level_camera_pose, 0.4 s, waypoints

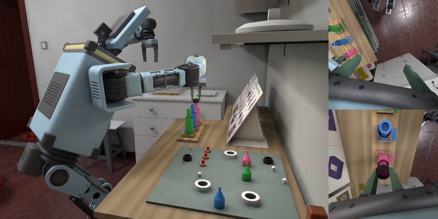R 179 299 1457, 0 100 0, -100 0 3, 30. L -88 73 1559, 0 100 0, -60 0 80, 110. Base. Camera 476, -1 24 97, 100 3 0
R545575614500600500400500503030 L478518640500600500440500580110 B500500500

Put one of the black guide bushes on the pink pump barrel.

R545577614500600500400500503000
